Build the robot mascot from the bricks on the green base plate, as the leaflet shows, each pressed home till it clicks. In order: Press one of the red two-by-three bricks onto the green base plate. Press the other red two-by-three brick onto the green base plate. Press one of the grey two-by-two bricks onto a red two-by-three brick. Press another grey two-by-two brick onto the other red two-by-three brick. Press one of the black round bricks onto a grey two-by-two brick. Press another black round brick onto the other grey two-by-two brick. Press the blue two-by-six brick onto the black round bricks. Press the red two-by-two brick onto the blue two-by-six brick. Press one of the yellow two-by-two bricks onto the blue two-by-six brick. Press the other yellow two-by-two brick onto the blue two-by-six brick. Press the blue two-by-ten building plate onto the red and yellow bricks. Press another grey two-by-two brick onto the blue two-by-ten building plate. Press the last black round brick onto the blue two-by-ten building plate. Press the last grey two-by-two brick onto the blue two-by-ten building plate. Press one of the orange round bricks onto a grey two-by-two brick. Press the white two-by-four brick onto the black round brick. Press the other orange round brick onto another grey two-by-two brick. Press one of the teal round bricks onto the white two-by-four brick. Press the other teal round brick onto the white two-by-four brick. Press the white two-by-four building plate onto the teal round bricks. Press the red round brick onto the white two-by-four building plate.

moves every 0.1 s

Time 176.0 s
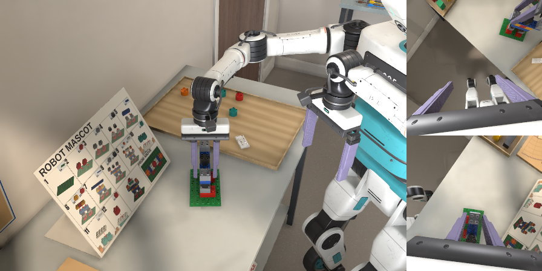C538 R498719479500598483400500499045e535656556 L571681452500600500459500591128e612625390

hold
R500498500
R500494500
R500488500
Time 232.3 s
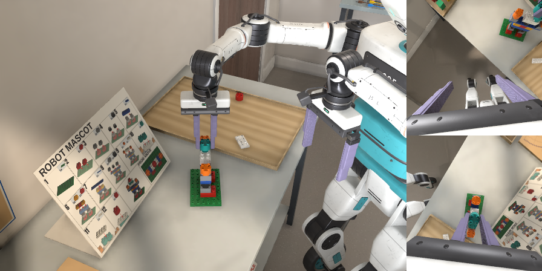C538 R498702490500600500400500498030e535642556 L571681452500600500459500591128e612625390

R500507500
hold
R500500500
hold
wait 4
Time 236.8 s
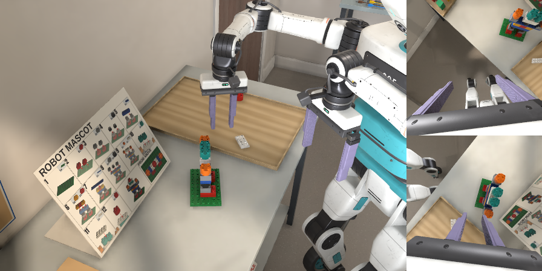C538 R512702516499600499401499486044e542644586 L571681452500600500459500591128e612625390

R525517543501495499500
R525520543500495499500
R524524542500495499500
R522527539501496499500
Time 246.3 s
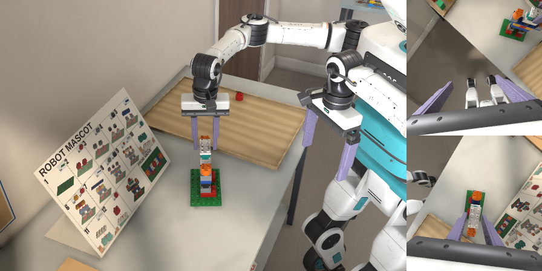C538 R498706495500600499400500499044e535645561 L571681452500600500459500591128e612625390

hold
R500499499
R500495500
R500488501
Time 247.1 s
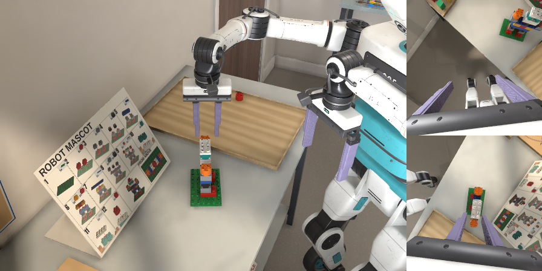C538 R499697499500600499400500500044e536641567 L571681452500600500459500591128e612625390

R514496550500503500500
R515500551501503500500
R515503550501503499500
R515504550500503499500
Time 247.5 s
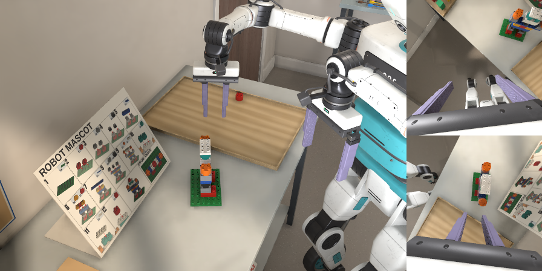C538 R506696524499600499400499505044e543641588 L571681452500600500459500591128e612625390

R515505551500503499500
R515506551501503499500
R514507550501503499500
R514508549
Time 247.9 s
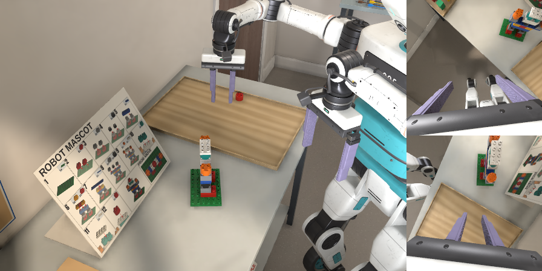C538 R513698546499600499401499510044e556645607 L571681452500600500459500591128e612625390

R515508549500502499500
R515509550500503499500
R514510549501503500500
R514511549501503500500
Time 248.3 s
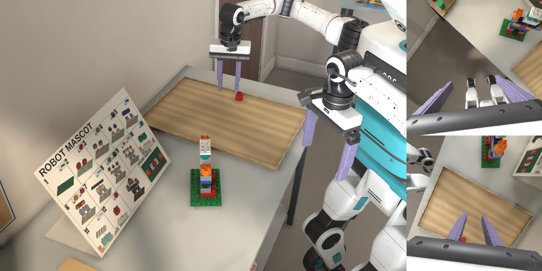C538 R518702565500600499401500513044e572647620 L571681452500600500459500591128e612625390

R514512549501503499500
R514514548501503499500e537505516
R514516547500503500500e537507513 Le499501501
R514517547500502500500
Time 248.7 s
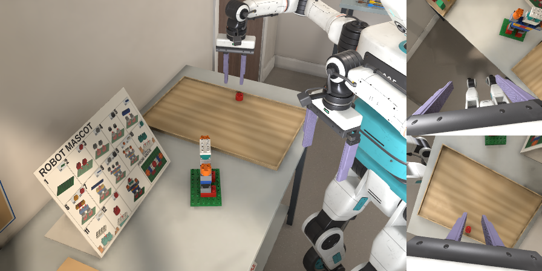C538 R525707587500600500402500518044e590650628 L571682452500600500459500591128e612625390

R513519546500502500500
R513523545501503500500
R512528541501503500500
R511531537501503500500
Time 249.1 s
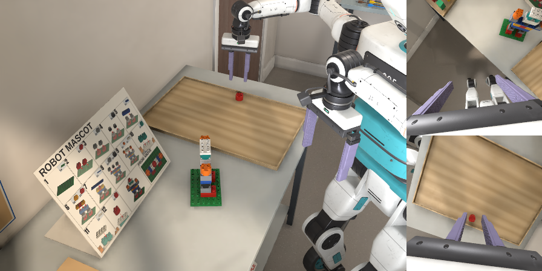C538 R531719609500600499402500522044e603650631 L571681452500600500459500591128e612625390

R508533528501503500500e513502501
R505532518500502500500e506503500
R502528509e501501500
R501523504e496501499
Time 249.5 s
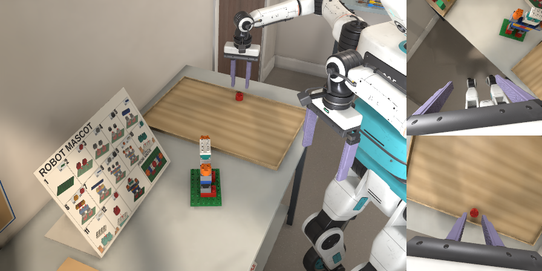C538 R534733618500600499403500525044e606651631 L571681452500600500459500591128e612625390

R500516501
R499509500
R500505500
hold
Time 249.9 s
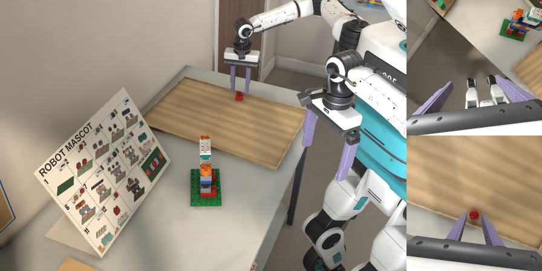C538 R534738618500600500403500525044e605651631 L571681452500600500459500591128e612625390

hold
hold
hold
R500506499
R500512499
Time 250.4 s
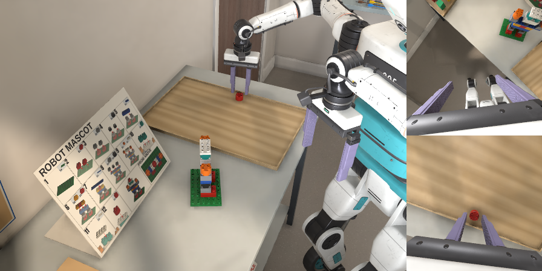C538 R534739618500600500403500525044e605651631 L571681452500600500459500591128e612625390

R500515500
R500515500
R500511500
R500506500
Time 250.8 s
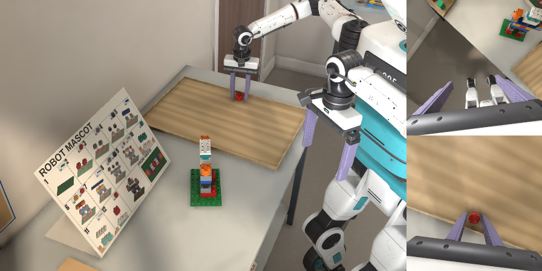C538 R534745618500600500403500525044e603650631 L571681452500600500459500591128e612625390

R500503500
R500501500
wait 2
R500500500500500500460
R500500500500500500460
R500500500500500500460
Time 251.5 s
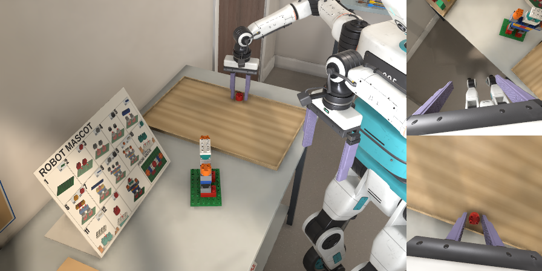C538 R534745618500600500403500525044e602650631 L571681452500600500459500591128e612625390

hold
R500500500500500500464
hold
R500497500
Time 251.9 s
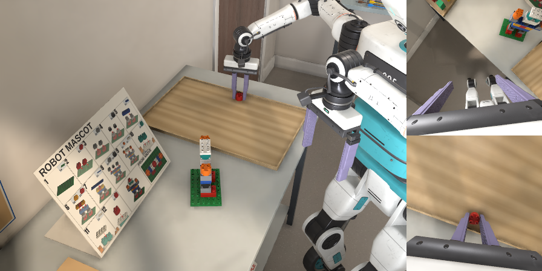C538 R534745618500600500403500525030e602650631 L571681452500600500459500591128e612625390

R500492500
R500482500
R500471499e509502501
R498462493500499500500e507502501
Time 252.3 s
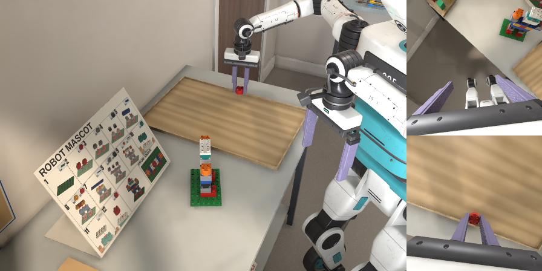C538 R533735618499600500403499525030e605651631 L571682452500600500459500591128e612625390

R495456484500498500500e500501500
R493457474500498499500e489500499
R490462466500498499500e481499498
R488467461500497499500e475499497
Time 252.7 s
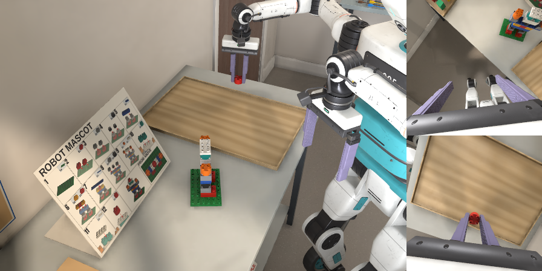C538 R531719608500600500402500522030e602651631 L571681452500600500459500591128e612625390

R487471457500497500500e471498495
R487476454500497500500e467498493
R486479452500497500500
R486481452500497499500
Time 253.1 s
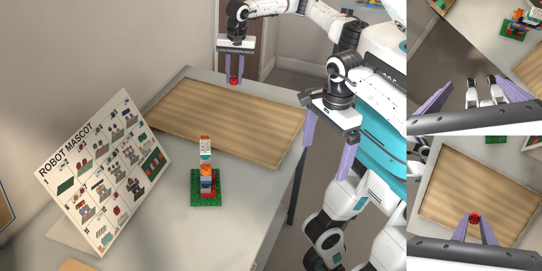C538 R524707585500600501401500517030e588650628 L571681452500600500459500591128e612625390

R486483452499497500500
R486485451499497500500
R486487450
R485488450500498500500
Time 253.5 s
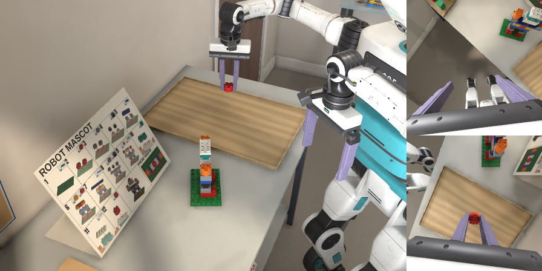C538 R518700563501600500401500513030e570647619 L571681452500600500459500591128e612625390

R485489450500497501500e463492471
R485489450499497501500e466489469
R485490450499497500500
R485492449499497500500
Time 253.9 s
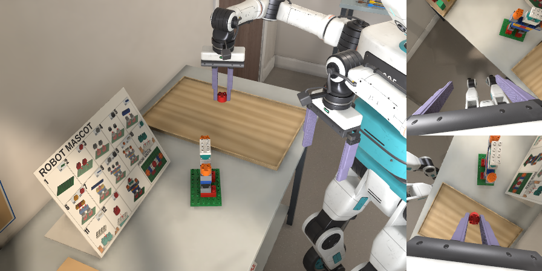C538 R511695541501600500400501509030e553643604 L571681452500600500459500591128e612625390

R485493449499497501500
R485494449500497501500
R485495449500497501500
R485496449499497501500
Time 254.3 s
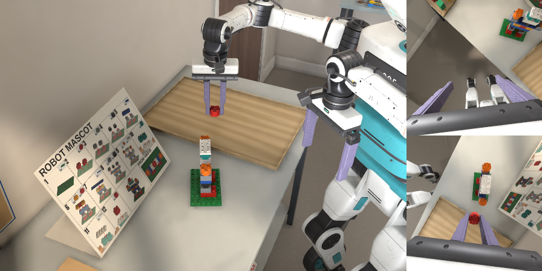C538 R506693521501600501400501505030e542640584 L571681452500600500459500591128e612625390

R485498450499497501500
R486501453499497501500
R488504458499497501500
R490509469500497501500
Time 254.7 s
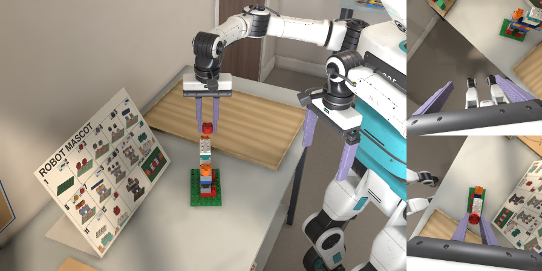C538 R500693500501600500400501500030e536639564 L571681452500600500459500591128e612625390

R494516483500498501500
R497517493
R499512498
R500507500
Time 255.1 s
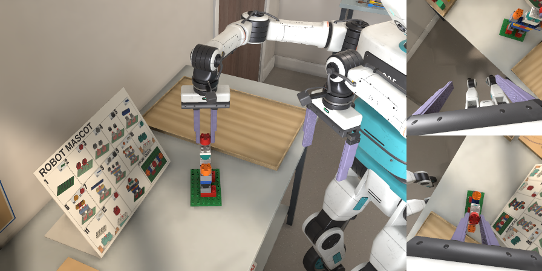C538 R498700495500600500400500499030e535642560 L571681452500600500459500591128e612625390

hold
hold
hold
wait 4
R500503500
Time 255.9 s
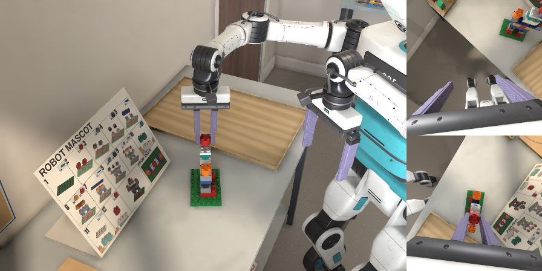C538 R498700495500600500400500499030e535642560 L571681452500600500459500591128e612625390

R500506500
hold
R500501500
hold
hold
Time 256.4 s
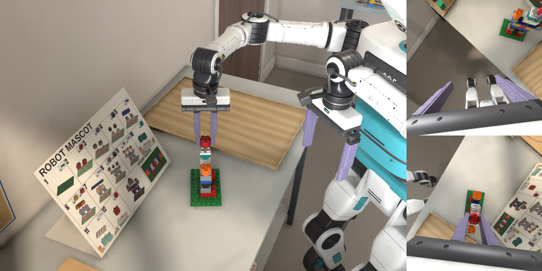C538 R498702495500600500400500499030e535643560 L571681452500600500459500591128e612625390

R500502500
R500504500
R500506500
R500507500
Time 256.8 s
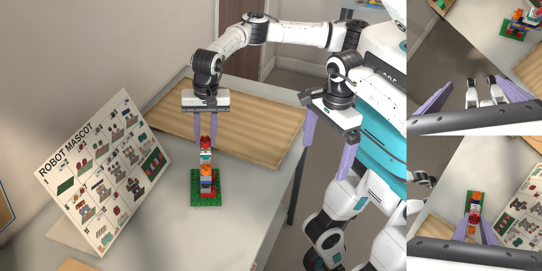C538 R498703495499600500400499498030e535643560 L571681452500600500459500591128e612625390

R500510500
R500512501
R500511501
R500511501
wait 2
R500506501
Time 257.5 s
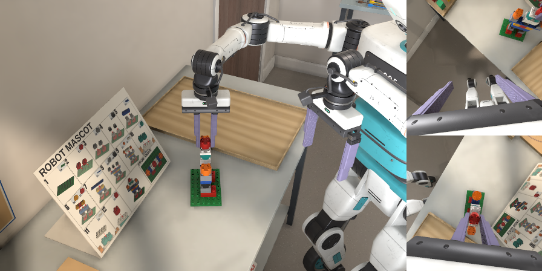C538 R498703495499600499400499499030e535644560 L572681452500600500459500591128e612625390

R500502501
R500501501
hold
hold
hold
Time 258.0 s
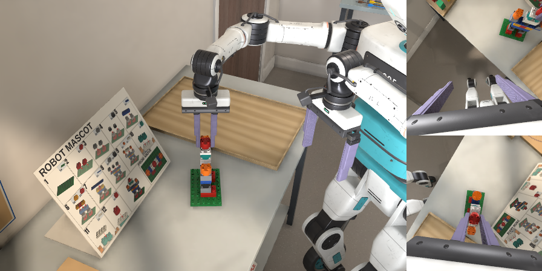C538 R498703495499600499400499498030e535644560 L571681452500600500459500591128e612625390

R500501500500500500540
hold
hold
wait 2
R500500500
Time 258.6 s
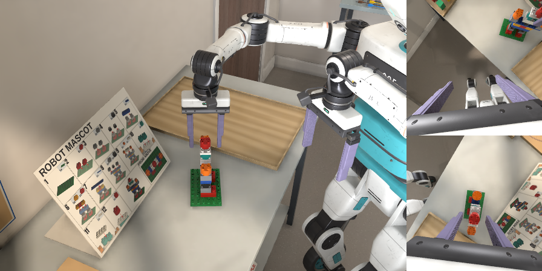C538 R498704495500600500400500498070e535644561 L571681452500600500459500591128e612625390

hold
hold
R500499500
R500495500
R500488500
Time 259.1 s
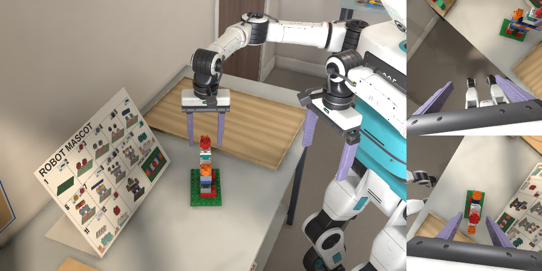C538 R498703495500600500400500499070e535643561 L571681452500600500459500591128e612625390

R501478501e501485499
R503470503e502481501
R510467514e503486513
R518469526
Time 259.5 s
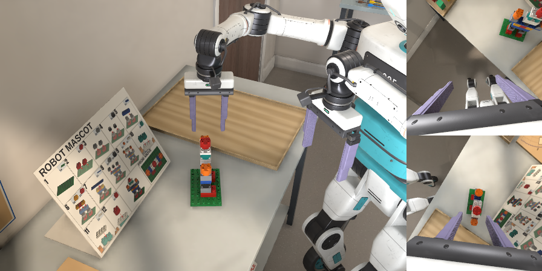C538 R501689499499600499400499498070e536637563 L571681452500600500459500591128e612625390

R524478535
R528486540
R529493541
R528498540
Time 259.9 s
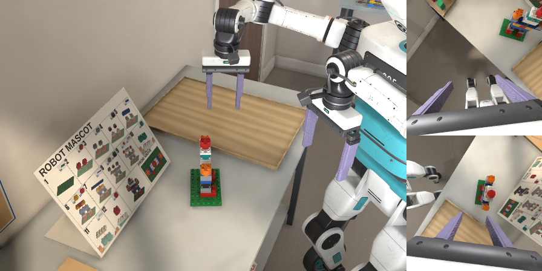C538 R513684517498600499400498498070e541636582 L571681452500600500459500591128e612625390

R526502536501500498500
R522506530
R516511522
R511514515
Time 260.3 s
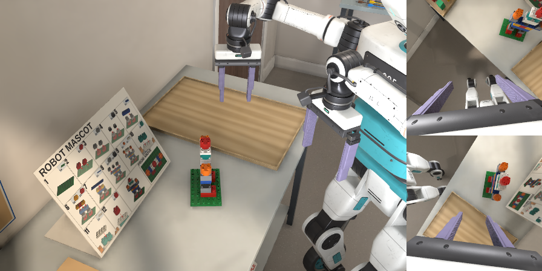C538 R522687529499600500400499498070e548639595 L571681452500600500459500591128e612625390

R506512508
R502508503
R500504500
hold
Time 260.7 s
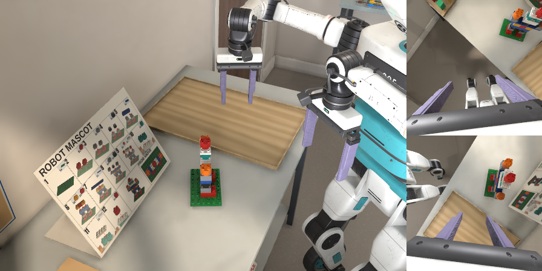C538 R523690530500600500400500498070e549641598 L571681452500600500459500591128e612625390

R500500500
hold
hold
hold
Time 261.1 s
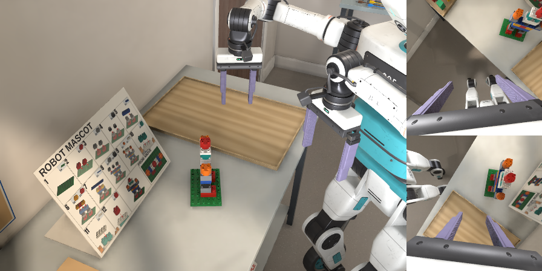C538 R523690530500600500400500498070e549641598 L571681452500600500459500591128e612625390

hold
hold
hold
hold
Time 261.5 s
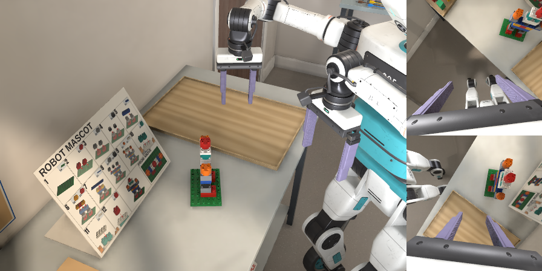C538 R523690530500600500400500498070e549641598 L571681452500600500459500591128e612625390

done
